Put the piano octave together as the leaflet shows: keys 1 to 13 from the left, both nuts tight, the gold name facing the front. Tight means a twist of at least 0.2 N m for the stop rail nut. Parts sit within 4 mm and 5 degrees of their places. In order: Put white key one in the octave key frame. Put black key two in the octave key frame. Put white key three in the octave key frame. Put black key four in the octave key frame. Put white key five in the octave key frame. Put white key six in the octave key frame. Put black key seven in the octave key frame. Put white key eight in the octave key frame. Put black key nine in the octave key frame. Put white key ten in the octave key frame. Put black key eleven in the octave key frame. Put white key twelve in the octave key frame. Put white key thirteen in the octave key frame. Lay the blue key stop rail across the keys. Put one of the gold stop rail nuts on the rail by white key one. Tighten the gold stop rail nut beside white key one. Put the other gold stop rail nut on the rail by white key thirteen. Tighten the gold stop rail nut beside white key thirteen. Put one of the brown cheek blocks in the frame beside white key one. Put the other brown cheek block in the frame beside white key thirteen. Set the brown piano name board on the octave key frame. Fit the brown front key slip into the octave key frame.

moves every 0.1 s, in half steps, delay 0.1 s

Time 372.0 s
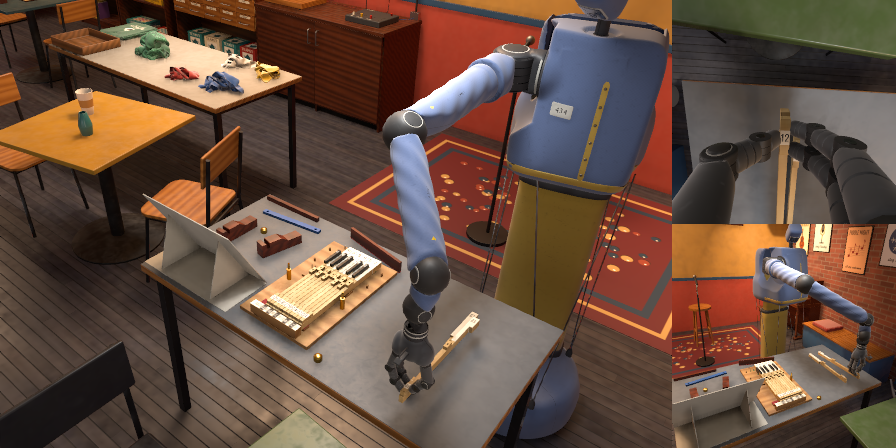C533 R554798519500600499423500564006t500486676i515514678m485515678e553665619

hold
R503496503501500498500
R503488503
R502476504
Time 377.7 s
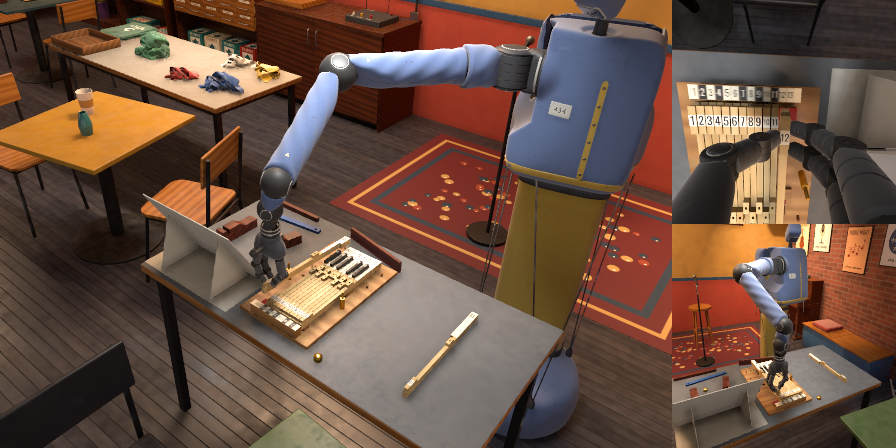C533 R456794620497600502424496565006t500486676i515514678m485515678e509652700

R503512503
R504510501
R506506500
R506502500t500521490m500479490
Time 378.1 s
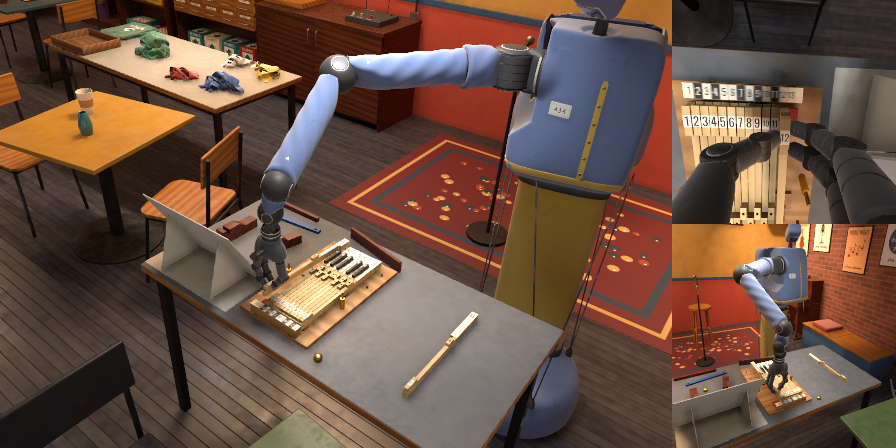C533 R456796620497600502424496565006t500486676i515514678m485515678e510654700

R504502501
R503506503
R502506501
R502506501
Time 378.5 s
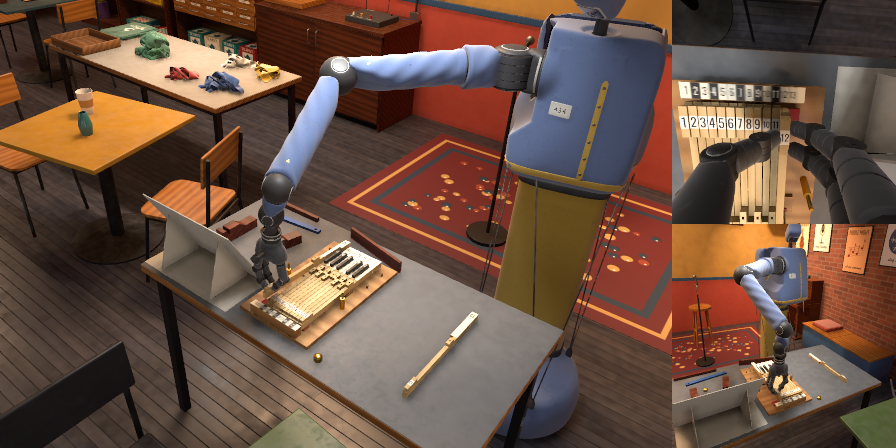C533 R457799620497600502424496565006t500486676i515514678m485515678e510655699

R503508500
R504508501
R504506501
R504504501
